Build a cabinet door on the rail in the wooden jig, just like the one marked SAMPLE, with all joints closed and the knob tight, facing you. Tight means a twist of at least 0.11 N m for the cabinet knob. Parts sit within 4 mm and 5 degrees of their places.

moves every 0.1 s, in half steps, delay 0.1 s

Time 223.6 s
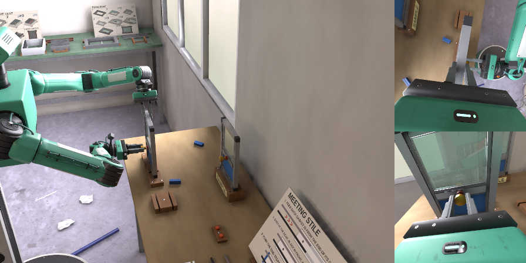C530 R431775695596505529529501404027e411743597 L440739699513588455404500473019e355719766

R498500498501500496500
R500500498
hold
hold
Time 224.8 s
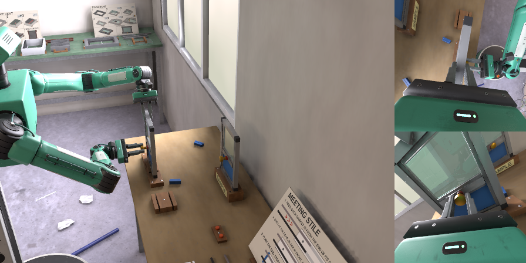C530 R431775695596500529526548416026e407750594 L440739699512588455404500473019e355719766

R498504498602502531500e463548483
R496504497602502531500
R496504497600500533500e462540487
R496506497602500533500
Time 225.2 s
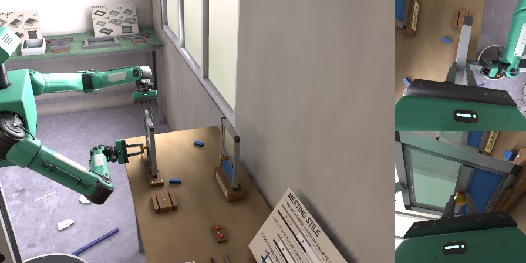C530 R432775695596499529510595470026e399759590 L440739699512588455404500473019e355720766

R496506497602500533500e459538490
R496506497598500530500
R496506497582500528500
R496504497563500522520e476520498
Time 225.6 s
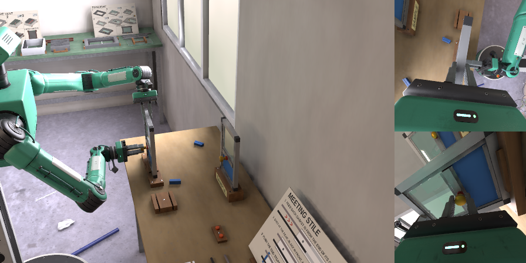C530 R432776695596499529489591540026e391767587 L440739699512588455404500473019e355719766

R496504497534500514500
hold
hold
hold
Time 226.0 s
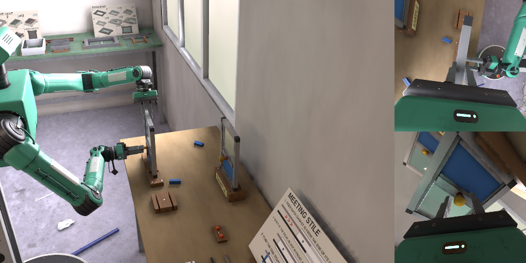C530 R431776695596500528481574564046e388770587 L440739699512588455404500473019e355719766

R498498498
hold
hold
hold
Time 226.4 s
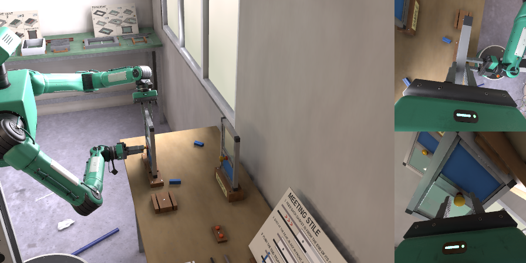C530 R431776695596501528480574564046e388770587 L440739699512588455404500473019e355719766

hold
hold
R501498496
hold
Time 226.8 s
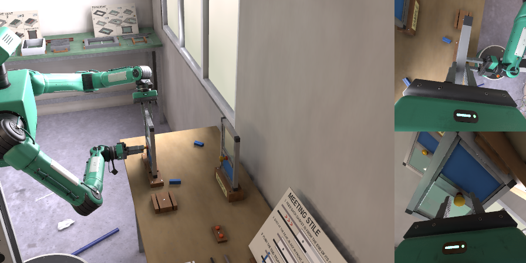C530 R431776695596501528480574564046e388770587 L440739699512588455404500473019e355719766

hold
hold
R498492500
R496488501498500498500
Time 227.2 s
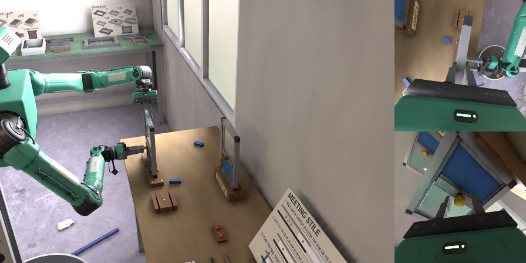C530 R432776695596501528480574564046e388770587 L440739699512588455404500473019e355719766

R498490500479500492500
R498496498454500487500
R501498496428500481500e531474506
R498500498409500475500
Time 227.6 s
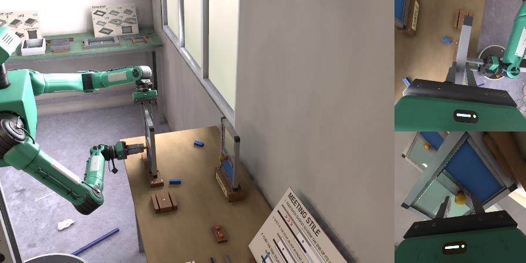C530 R432775696596500528484584552046e390768587 L440739699512588455404500473019e355719766

R501498496400500471500e541460512
R498500498398500471500
R501498496398500469500e540458516
R498500498398500471500
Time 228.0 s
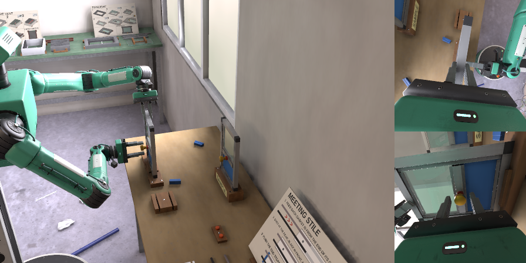C530 R432775696596501529504599486046e397761589 L440739699512588455404500473019e355719766

R500498498398500471500e537454521
R498498498398500471500
R501498496398500471500e534448527
R498498498398502471500
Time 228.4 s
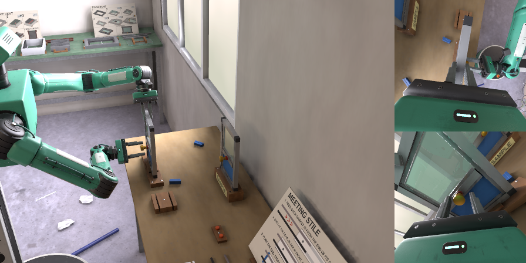C530 R432776695596500529523560424046e405752593 L440739699512588455404500473019e355719766

R500496498400502471500
R498498498398500471500e527446531
R498498498398500471500
R500498498398500471500
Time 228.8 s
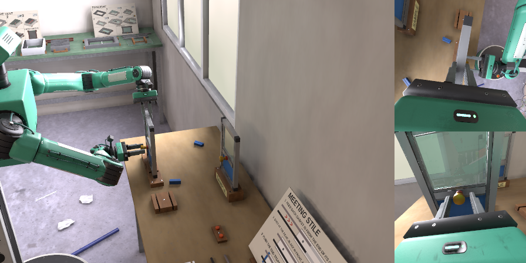C530 R431776695596500529528488405046e411741599 L440739699512588455404500473019e355719766

R500496498399502473500e517440540
R500496498397502473500
R498496498398502471500e507460530
R498498498398500471500
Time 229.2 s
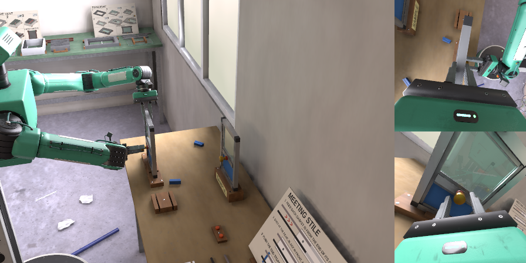C530 R432776696596500529518422440046e415729607 L440739699512588455404500473019e355719766

R498498498399500473500
R498496498401502473500
R498496498417502476500
R498496498436500482500
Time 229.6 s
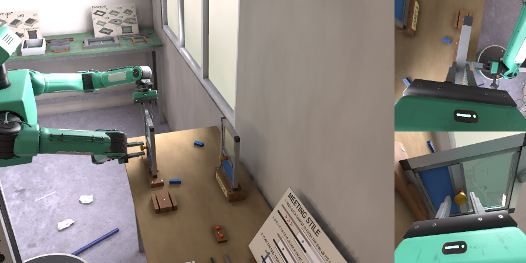C530 R432776695596500529498400508046e415719614 L440739699512588455404500473019e355719766

R498498498465500491500
R498498498
hold
R498498498500500500500
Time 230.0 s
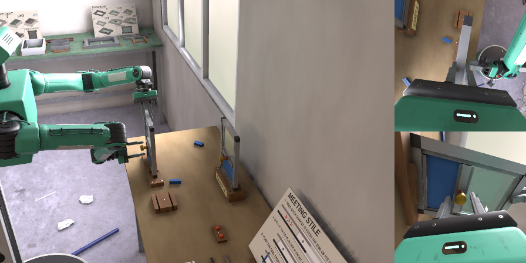C530 R431776695596501529489408538046e415714619 L440739699512588455404500473019e355719766

R498498498
hold
hold
R498498500
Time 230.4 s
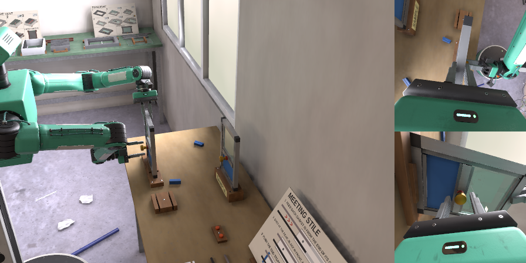C530 R432776695596501529489408538046e415714619 L440739699512588455404500473019e355719766

R498498500500500500476
hold
R498498500
hold
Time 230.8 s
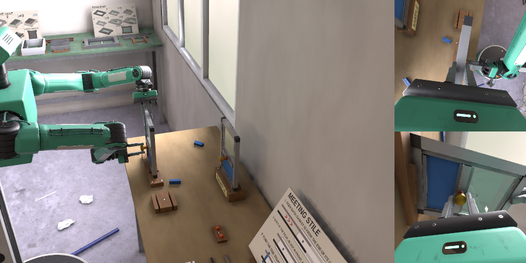C530 R432776696596501529489408538027e414714619 L440739699512588455404500473019e355719766

R498498498506500501500
R498498498525500507494
R498500498548500513500
R499500496576500520500
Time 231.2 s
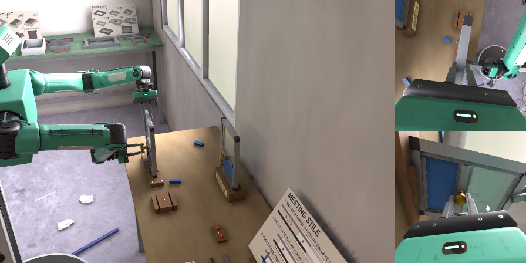C530 R431776696596501529491405531027e415715618 L440739699512588455404500473019e355719766

R497500495595500526500
R499500494604500530500
R499500496606500532500
R497500495608500532500
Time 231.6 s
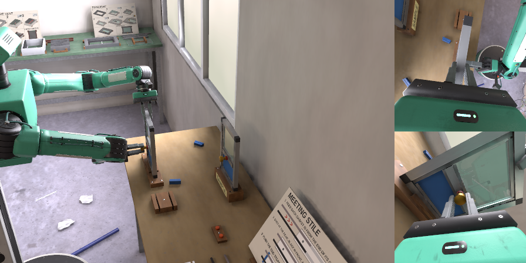C530 R431776696596500529509405469027e415726609 L440739699512588455404500474019e355719766

R497500495608500530500
R497500495608500530500
R497500493608500530500e476558463
R497500495608500530500
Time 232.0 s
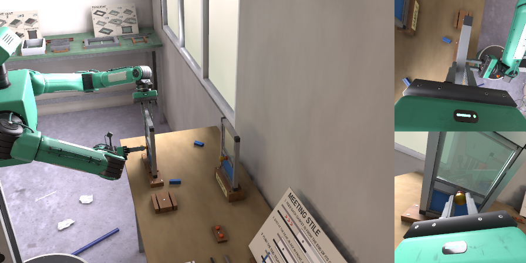C530 R432776696596500528526457413027e411740600 L440739699512588455404500473019e355719767

R497500495608500530500
R497500495606500532500e468554474
R497500495608500532500
R497500495608500532500
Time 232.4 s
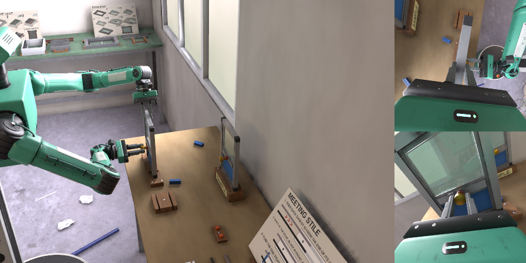C530 R432776696596500529527535410027e406751593 L440739699512588455404500474019e355719766

R497500495608502532500e461546482
R497500495608502532500
R496500497608502532500
R494500497608500532500e459540490
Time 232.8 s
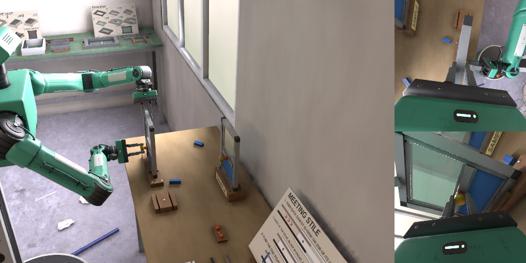C530 R432775696596500529511592463027e398761589 L440739699512588455404500474019e355719766

R494498497608500532500
R494498497608500532500
R494498499608500532500e458532496
R494500499608500532500
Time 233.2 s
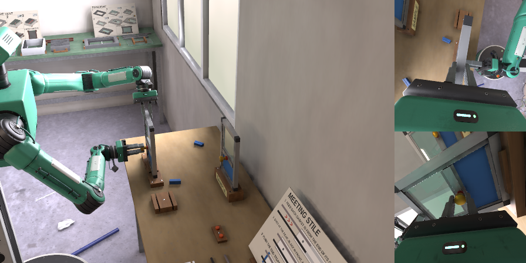C530 R432775696596500528489592538027e389769587 L440739699512588455404500474019e355719766

R494500499606500532500
R492500499606498532500e458526498
R492500499608498532500e462522499
R494500501610498533500e461522503
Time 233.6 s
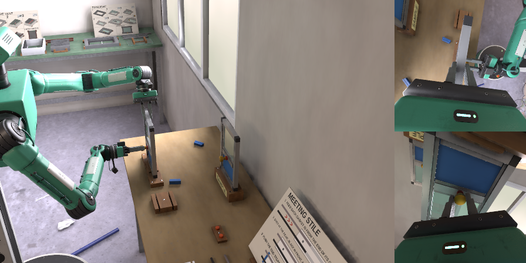C530 R432775695596500528474536590027e380775586 L440739699512588455404500474019e355719766

R492500501608498532500
R492500501608498532500e458520504
R492500501608500532500e460518507
R492500501608500532500e460516507
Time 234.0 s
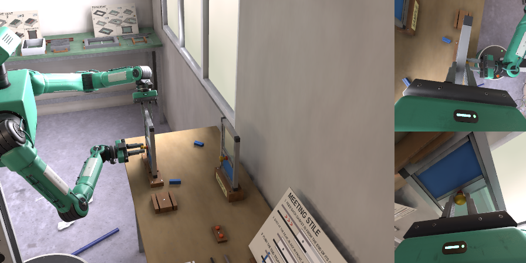C530 R432775695596500528474457587027e372779587 L440739699512588455404500474019e355719766

R492500501606498532500e460516507
R492500501589498527500e466512506
R492500501565500520519e477508506
R492500501538500513500
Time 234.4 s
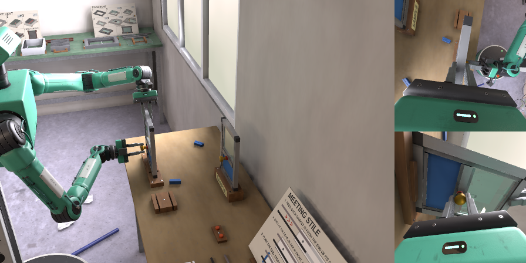C530 R432775695596500528489407536027e364782588 L440739699512588455404500474019e355719766

hold
hold
hold
hold
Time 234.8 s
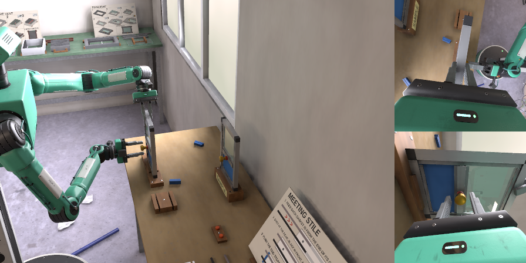C530 R431775696596501528495402520046e362783588 L440739699513588455404500473019e355719766

hold
hold
hold
hold
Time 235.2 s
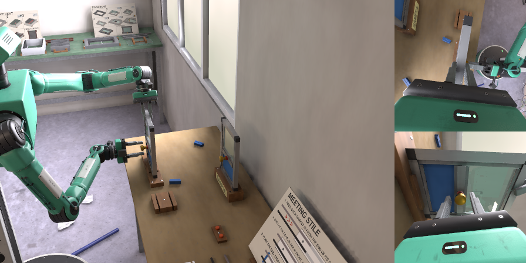C530 R431775696596501528495402520046e362783588 L440739699512588455404500473019e355719766

hold
hold
hold
hold
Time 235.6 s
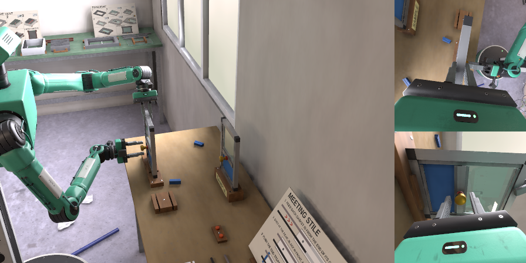C530 R432775696596501528495402520046e362783588 L440739699512588455404500473019e355719766

hold
hold
hold
hold
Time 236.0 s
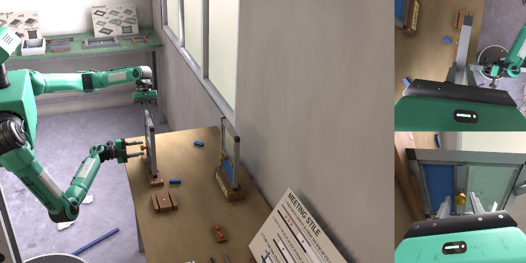C530 R432775696596501528495402520046e362783588 L440739699512588455404500473019e355719766

hold
hold
hold
hold
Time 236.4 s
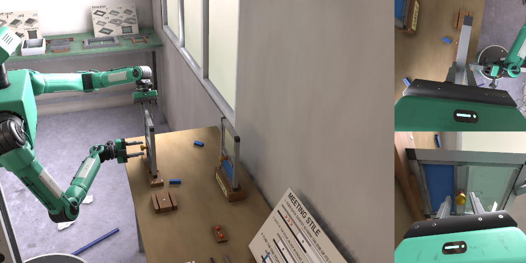C530 R432775696596501528495402520046e362783588 L440739699512588455404500473019e355719766

hold
R498498498477500492500
R498498498452500485500
R499498496425500478500e529490495
